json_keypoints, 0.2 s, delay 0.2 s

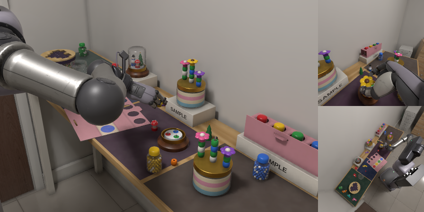R 473 -98 144, 62 39 -69, 53 -85 0, 19, tips 13 18 104, 13 61 105, 5 38 52, -9 36 47. Base. Camera 151 -949 609, 31 82 -47, 94 -35 1
{"arm": {"points": [398.7, -144.9, 226.0, 462.1, -81.8, 143.6, 483.0, -114.9, 143.6], "thumb": [12.6, 17.8, 104.3], "index": [12.6, 61.0, 105.0], "middle": [5.1, 38.2, 52.5], "ring": [-9.0, 35.6, 47.2]}, "base": [0.0, 0.0, 0.000]}

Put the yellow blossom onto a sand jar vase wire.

{"arm": {"points": [396.8, -234.8, 252.4, 480.0, -205.6, 170.1, 484.7, -229.2, 170.0], "thumb": [13.8, 34.5, 100.4], "index": [14.7, 44.3, 101.0], "middle": [5.2, 38.2, 52.4], "ring": [-9.0, 35.6, 47.1]}}
